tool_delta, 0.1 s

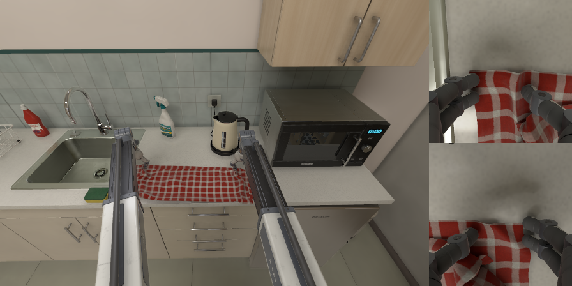R 150 745 696, 4 99 16, 100 -3 -5, 51, tips 0 -35 145, 12 34 147, -12 33 147. L -408 745 713, -3 98 18, 100 3 -3, 49, tips 0 33 146, 12 -32 147, -12 -33 146. Camera 763, 0 63 77, 100 0 0

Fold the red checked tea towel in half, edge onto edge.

R499497502500500500481t500512498i500490498m500490498 L500503503500500500480t500487497i500510498m500510498
